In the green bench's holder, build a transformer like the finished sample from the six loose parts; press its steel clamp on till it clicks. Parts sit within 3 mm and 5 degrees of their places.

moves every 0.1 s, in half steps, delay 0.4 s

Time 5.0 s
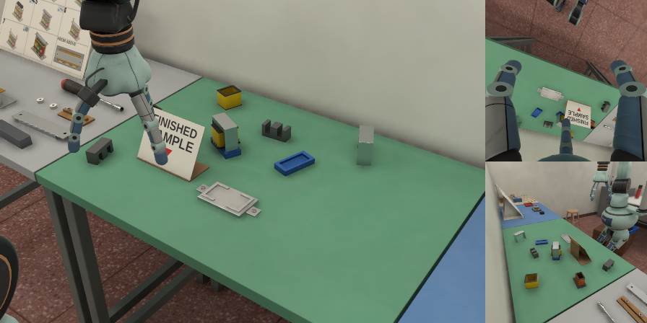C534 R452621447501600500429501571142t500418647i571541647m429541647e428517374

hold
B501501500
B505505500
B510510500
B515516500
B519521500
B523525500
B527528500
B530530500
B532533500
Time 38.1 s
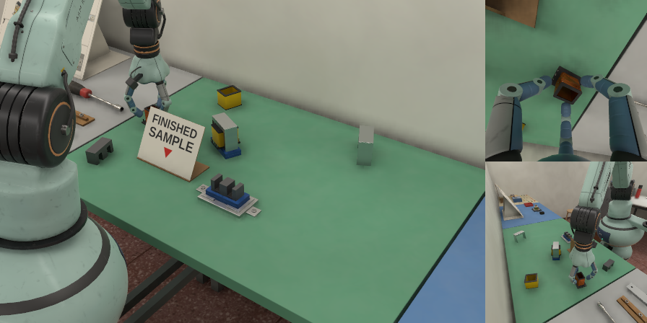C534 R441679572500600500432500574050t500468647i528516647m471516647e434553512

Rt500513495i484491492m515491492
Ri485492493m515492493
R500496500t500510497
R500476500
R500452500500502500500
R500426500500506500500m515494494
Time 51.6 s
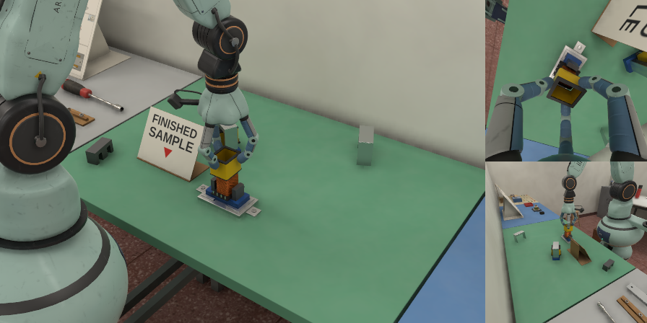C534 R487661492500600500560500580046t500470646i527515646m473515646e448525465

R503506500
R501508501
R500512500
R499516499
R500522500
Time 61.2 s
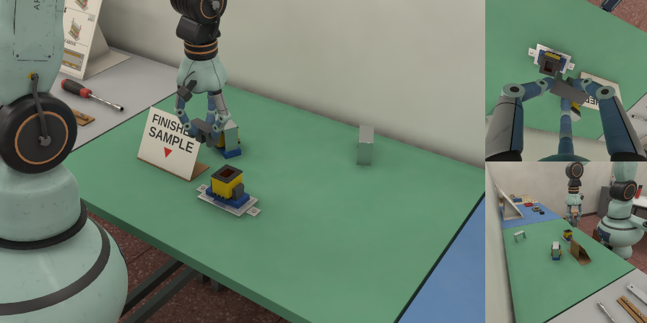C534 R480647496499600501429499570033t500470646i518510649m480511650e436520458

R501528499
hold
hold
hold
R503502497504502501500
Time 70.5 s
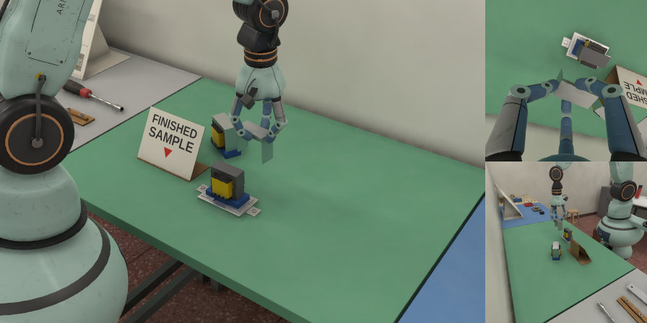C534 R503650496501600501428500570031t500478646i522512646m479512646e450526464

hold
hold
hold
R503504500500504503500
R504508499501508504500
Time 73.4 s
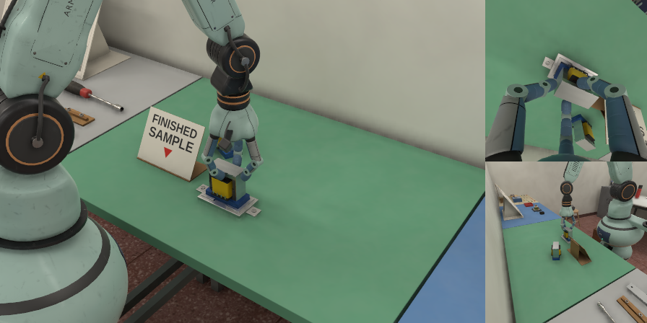C534 R491668489498600501422498562040t500474646i526514646m476515646e455529467

R500496500
R497482503
R493470504499500499500
R482478510
R475494517499500499500
R483502512
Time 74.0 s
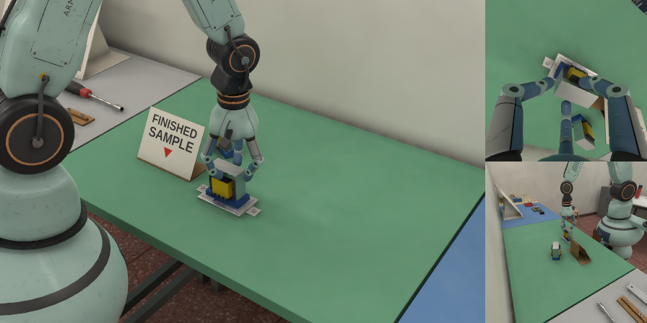C534 R491667489498600501422498562045t500470646i527516646m474515646e455529467

R494500506
hold
hold
Rt500504500i496497500m505497500
Rt500510500i491494500m510494500
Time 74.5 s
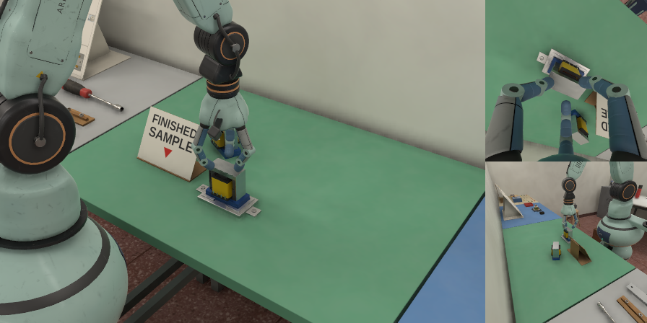C534 R487664492500600500422500562045t500470646i527516646m474515646e450526466

Rt500510500i491494500m510494500
Rt500511500i490495500m510494500
Rt500504501i494497501m505498500
Rt500504501i496498500m504498500
Rt500501500i499499499m502499499
Rt500506497i492496496m509495496
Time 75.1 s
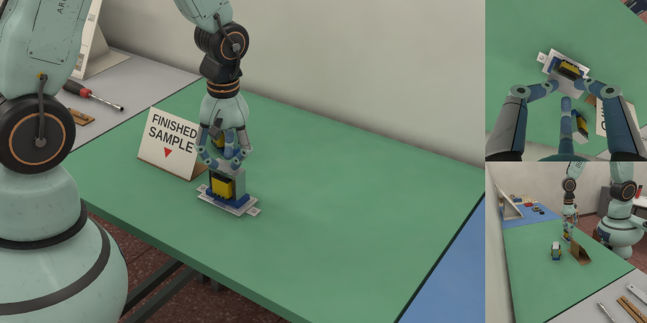C534 R487663492500600500422500563026t500479646i519511646m482510647e450526466

Rt500502500i498499500m501499500
R500504500t500505499i495497498m505497498
R501508499t500508496i490494494m509494494
R501512499t500499500i501501501m497502501
R499516499t500496502m494503503
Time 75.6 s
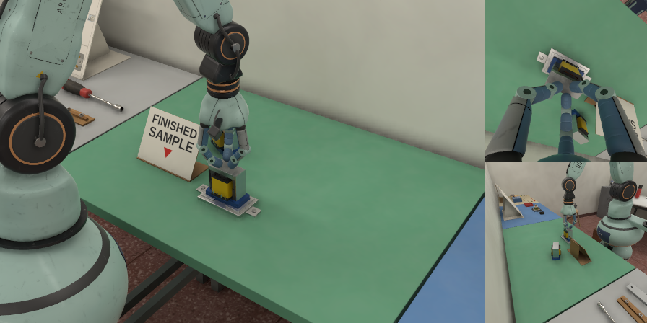C534 R487663492500600500422500563009t500487645i511507645m491506645e450526466

R499518499
R499522501t500494504i504502503m495503503
R499522501t500493504i505503503m494503503
R500518500t500492505i506503504m493504504
R499506501t500490505i507503504
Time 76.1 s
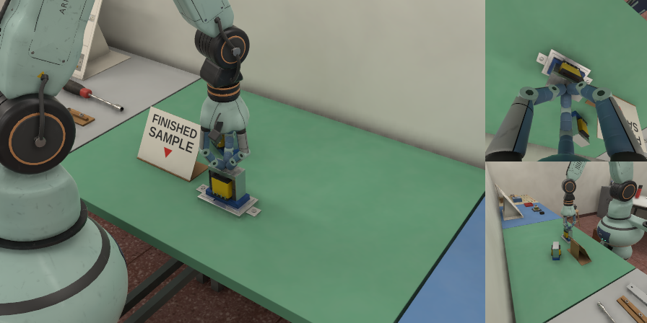C534 R487665492500600500422500563003t500491644i508505644m492505644e451527467

R499492501t500489506i508504505m492504505
R500484500t500489505i508504504m492505504
R500482500i502501501m497502501
R500488500t500503499i498499499m502499499
R500496500t500505497i497498498m504498498
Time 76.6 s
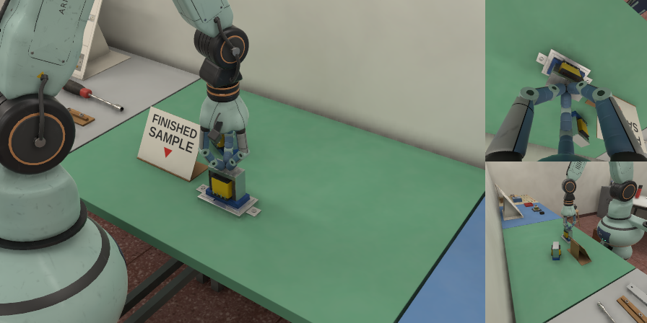C534 R487665492500600500422500562008t500488646i511506646m489506646e451527467

Rt500505497i497499498
hold
R500496500t500495500i504503500m495502500
R500482500t500482500i515509500m485509500
R500464500t500478500i520511500m480511500
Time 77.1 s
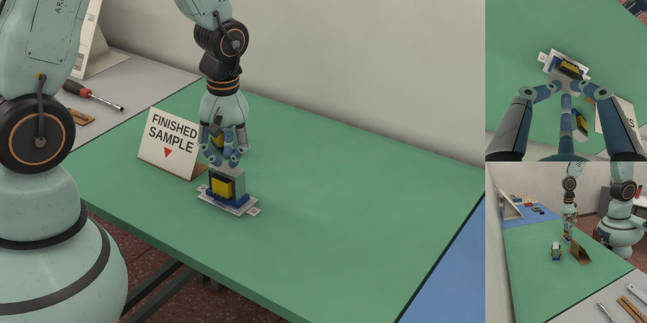C534 R487662492500600500422500563015t500484647i514507647m487508647e449526466

R500444500
R500430500t500492500
R500426500m497502500
R500428500500500500500i501501500
R500444500
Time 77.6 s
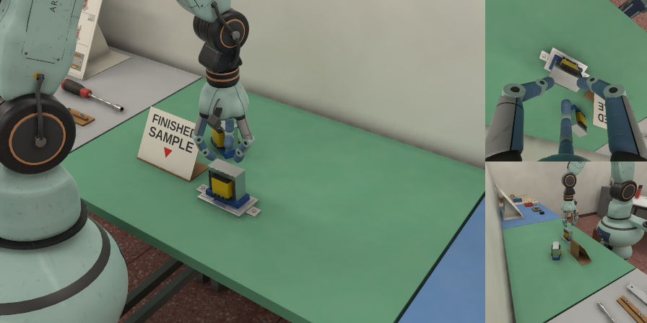C534 R487656492500600500422500563048t500467647i527516647m473516647e446524463

R500460500
R500480500
hold
hold
hold
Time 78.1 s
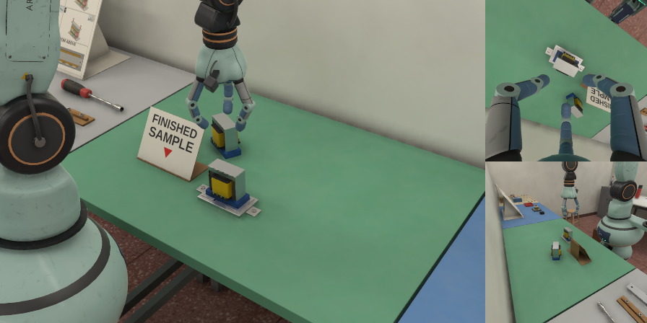C534 R487639492500600500422500563059t500462647i533519646m468519647e434519455

hold
hold
hold
hold
hold
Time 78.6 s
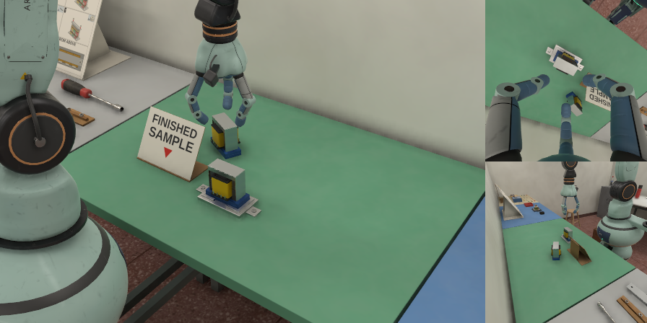C534 R487637492500600500422500563059t500462647i533519646m468519647e433518453

hold
hold
hold
hold
hold
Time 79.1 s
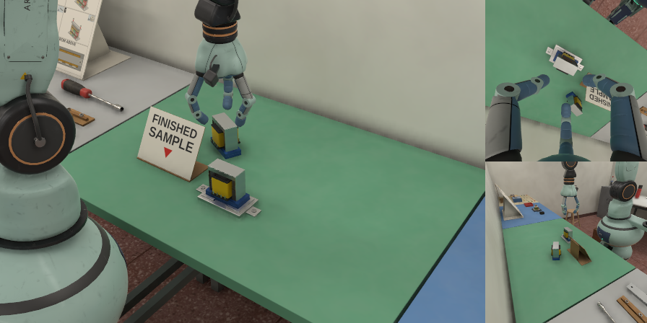C534 R487637492500600500422500563059t500462647i533519646m468519647e433518454

done
